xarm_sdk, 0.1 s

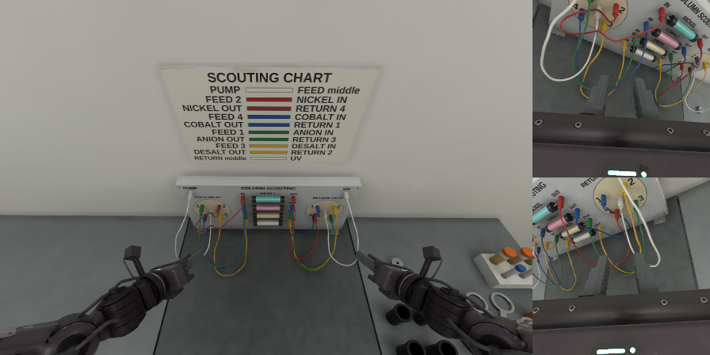R 388 -267 243, 74 31 -59, 1 -89 -46, 30. L 389 195 246, 74 -34 -58, -1 -87 50, 30. Base. Head 0 48. Camera 132 0 851, 67 0 -74, 0 -100 0
right.set_servo_cartesian([388.5, -267.3, 243.1, -142.2, -41.4, -26.7])
right.set_gripper_position(235)
left.set_servo_cartesian([388.8, 194.8, 245.6, 139.2, -39.8, 28.3])
left.set_gripper_position(235)
base.move(0.0, 0.0, 0.0)
head.move(0.0, 48.0)

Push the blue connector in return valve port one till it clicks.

right.set_servo_cartesian([388.4, -267.2, 243.2, -142.1, -41.4, -26.7])
left.set_servo_cartesian([387.9, 194.1, 245.4, 139.2, -39.8, 28.4])
base.move(0.2, 0.1, 0.0)
head.move(0.2, 48.0)
